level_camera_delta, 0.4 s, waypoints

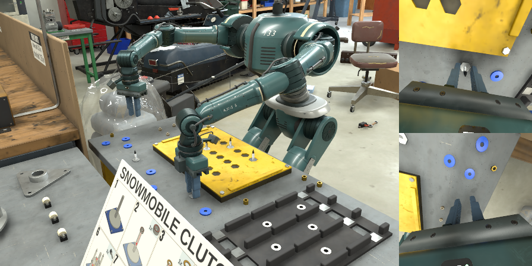R -273 484 1330, 0 100 0, -87 0 49, 22. L -45 564 887, 0 100 0, 48 0 -88, 25. Base. Camera 585, -2 40 92, 100 5 0

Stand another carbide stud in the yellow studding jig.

R500500500 L500500501500500500475 B500500500
